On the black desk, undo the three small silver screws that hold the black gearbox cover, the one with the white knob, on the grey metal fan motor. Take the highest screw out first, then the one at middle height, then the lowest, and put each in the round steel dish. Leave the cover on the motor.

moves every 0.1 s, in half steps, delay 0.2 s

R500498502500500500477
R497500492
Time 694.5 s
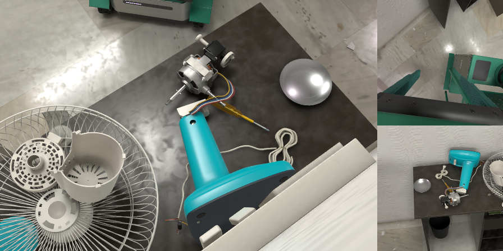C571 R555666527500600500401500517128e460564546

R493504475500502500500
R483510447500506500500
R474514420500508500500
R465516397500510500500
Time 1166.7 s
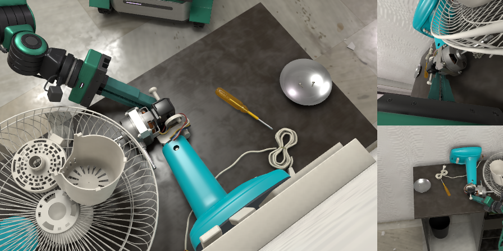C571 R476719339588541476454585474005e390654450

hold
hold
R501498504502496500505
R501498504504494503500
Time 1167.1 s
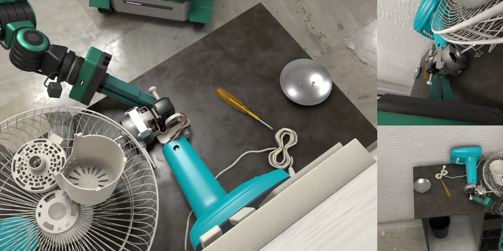C571 R476719339588540473454585474005e389652451

R502498502506492503500
R504498501506490503500
R504496501506490503500
R504496503505488505500
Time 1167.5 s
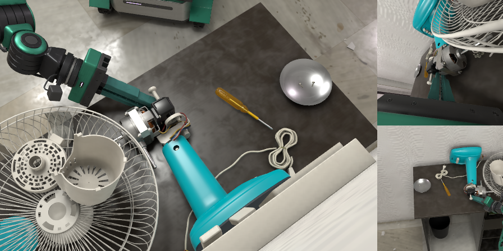C571 R476719340589542480454585474005e391656448

R504496503505486505500
R503496504503488504500
R503496506504488503500
R503496506504488503500
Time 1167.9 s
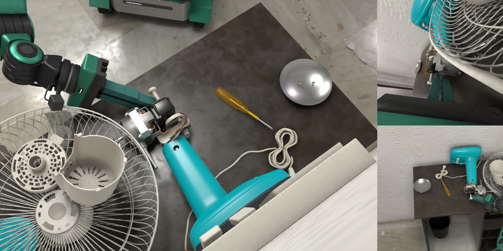C571 R476719340589545488454585474006e395661446

R503496506504492503500
R503496506502494502500
hold
hold
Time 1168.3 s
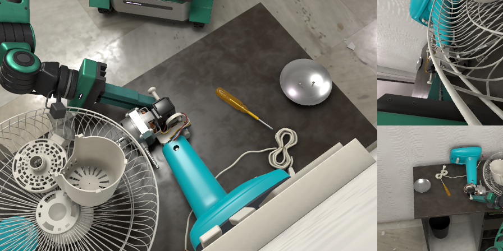C571 R476719340588547496454585475006e401667443

hold
hold
R503496506498502500500
R503496506496504499500
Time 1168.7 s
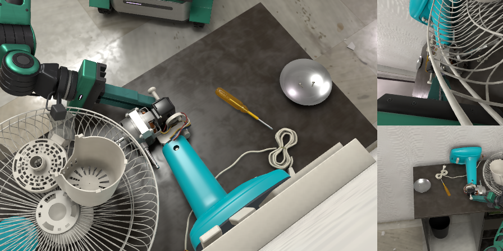C571 R476719340588547497454585474005e401668443

R503496506496506499500
R501496508496506499500
R499496510496504499500
R499496510498502500500
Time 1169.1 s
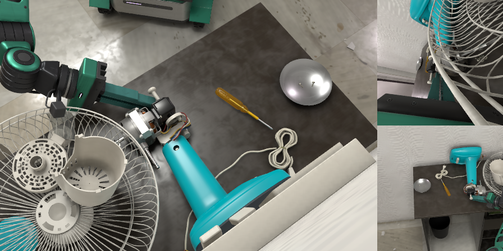C571 R476719340589546493454585474005e397664445

hold
hold
R501496506498500500500
hold
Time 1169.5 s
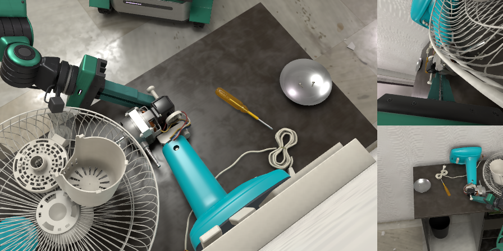C571 R475719341589545491454585474005e396662446

hold
R501496506500500500500
hold
R501496506500502500490
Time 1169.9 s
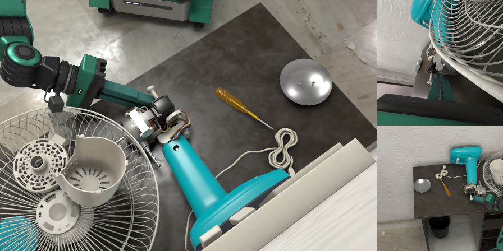C571 R475719341589545490454585474005e395662446

R501496504498504500500
R504498503494510497500
R504498501491514495500
R504498501489518494500
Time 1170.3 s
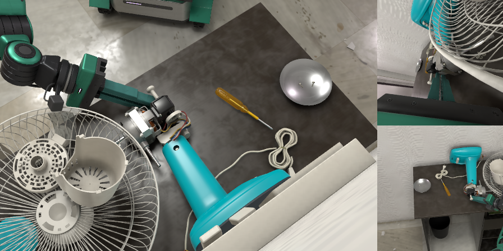C571 R475719341589544488454585474005e393659447

R504498499488520496500
R504498497491520495500
R504498497491518495500
R502498498491516495500
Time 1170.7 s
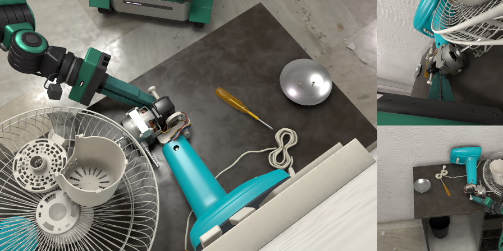C571 R476719340588539472454585474005e388651451

R500498500492512497500
R500498500496508499510
R500498500498506500505
hold
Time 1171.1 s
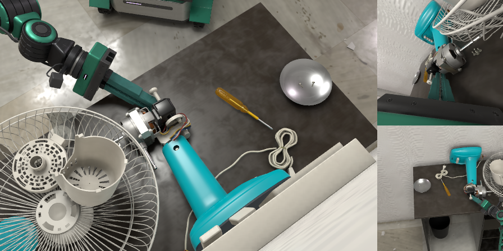C571 R477719339586534462454585474005e386648453

hold
hold
hold
hold
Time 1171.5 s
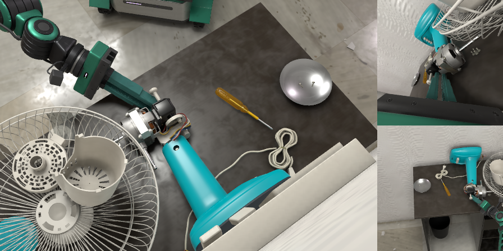C571 R477719339585534459454585474010e385647454

hold
R497496506
R491494509
R480490512
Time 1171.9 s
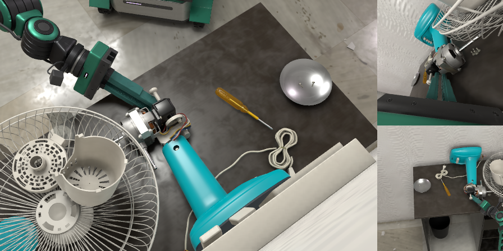C571 R477719339585534459454585474010e385647454

R471486518
R466480528497496506500
R469472538496492512500
R495460552493484525500
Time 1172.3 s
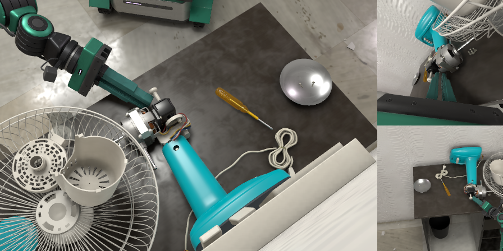C571 R472718342585534459453585474010e382643457

R526456562487478539526
R559458556483472550500
R580470539484468556500
R599478515484466560500
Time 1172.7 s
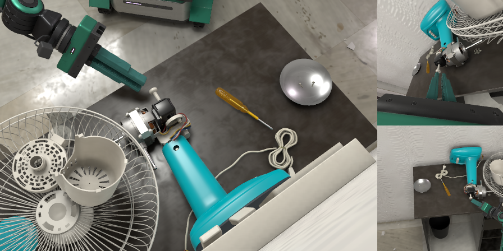C571 R471711351582546465443574464010e386628461

R608486494482466560500
R607494482482468556500
R610496478483468554500
R600496475485474551500
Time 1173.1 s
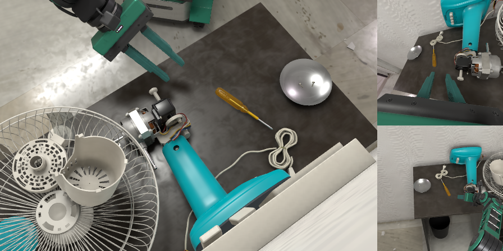C571 R493707354561576476430536438036e424607461

R590500476486478543500
R569500483490484533500
R542500489493490521500
R523498495494496511500
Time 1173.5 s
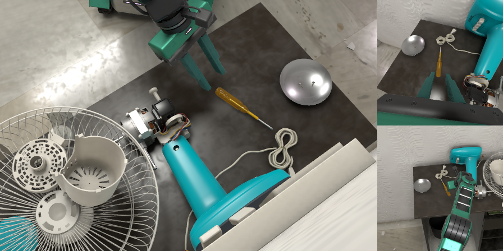C571 R511707349540589477436509424036e448609459

hold
hold
R500500502500500500500
hold
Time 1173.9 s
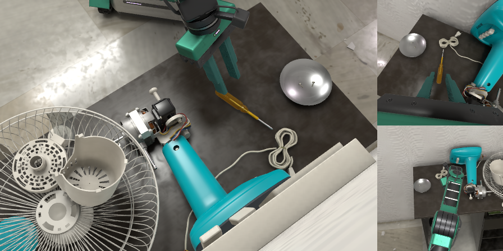C571 R517707348532592475439500421036e458610459

hold
hold
hold
R499498504
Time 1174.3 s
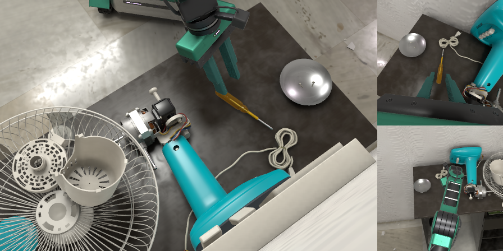C571 R517707347532592476439500421036e458611459

hold
hold
hold
R502506502
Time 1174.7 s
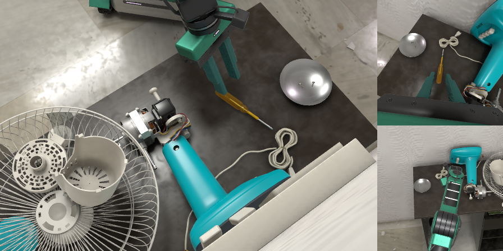C571 R517707348532592475439500421036e457611459

R504518499
R506534497
R509542495
R509548495
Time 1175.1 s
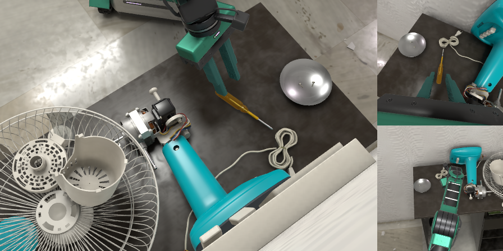C571 R517709347532592476439500421036e458612458

R507546495498502498500
R504538497
R502530500
R502518502
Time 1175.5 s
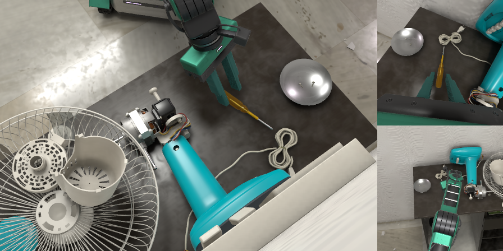C571 R519719346532591475439500421036e459617455

R500510502
hold
hold
R499500504500500500464
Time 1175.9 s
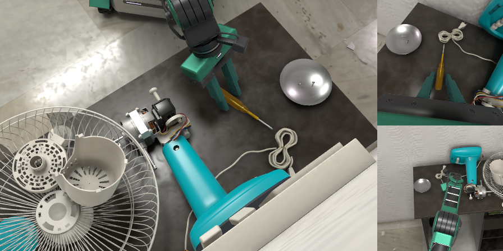C571 R519724345533591475439500421036e460619454

hold
hold
hold
hold
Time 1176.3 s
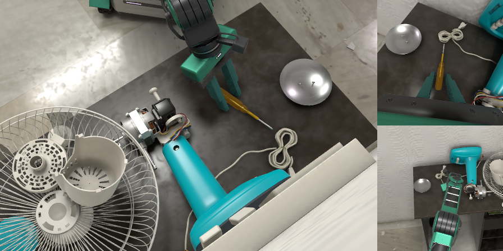C571 R519724345533591475439500421036e460619454

hold
hold
hold
R501492504
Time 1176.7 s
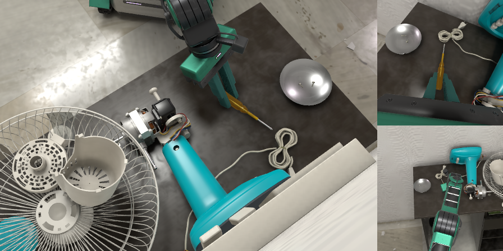C571 R519724345533591475439500421019e459619454

R497484506
R482474516500504500500
R462474529500510500500
R439478546500514500500
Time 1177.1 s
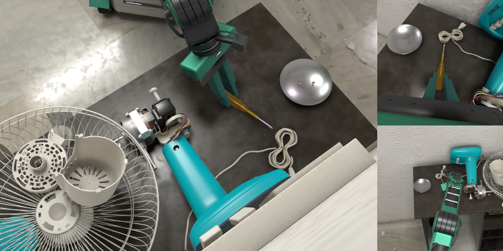C571 R518722346532591475438500422019e459616455

R424488559502516500500
R411492565502520500500
R413496565502520500500
R413496563500520502500
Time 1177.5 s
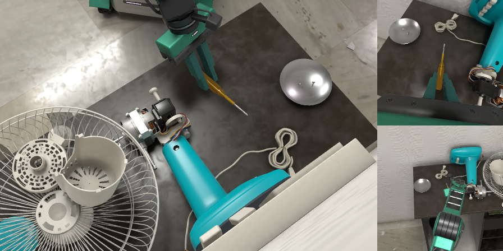C571 R502719357529591471428501430019e450602465

R413496561500520502500
R414498553502518500500
R414500541502516500500
R416502523502514500500
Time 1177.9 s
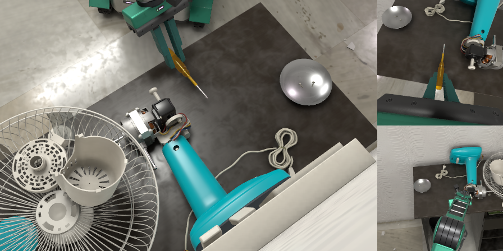C571 R485719368525591467420500440019e445593473

R421502506500510500500
R427502486
R437498474500502500500
R456496470
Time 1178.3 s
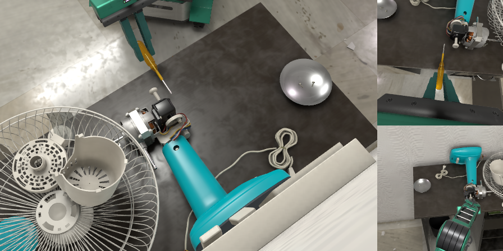C571 R468720372522591465415501447019e438588478

R469496474
R486494482
R495494489
hold
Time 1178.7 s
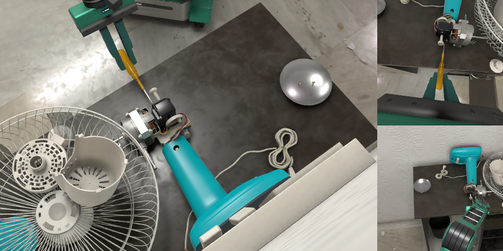C571 R459720365522591466415501448019e433591474

R500498500
hold
hold
hold
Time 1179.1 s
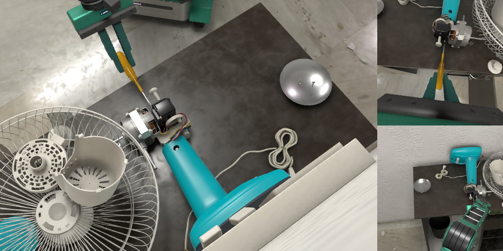C571 R459719364522591465415501448019e433592474

hold
R502496500
R502494498
R502496498
R502496498
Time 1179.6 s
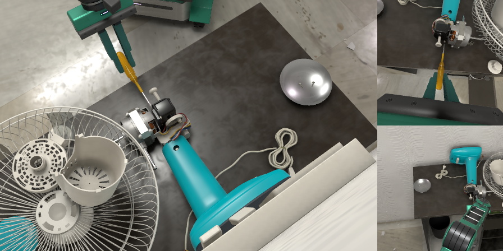C571 R459719364522591465415501448019e433592474

R502498498
R502496498
R502498498
hold
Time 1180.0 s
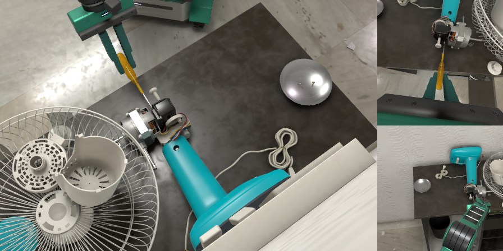C571 R459719363522591465415501448019e433592473

R502498498
R502496498
R502496498
R502496498
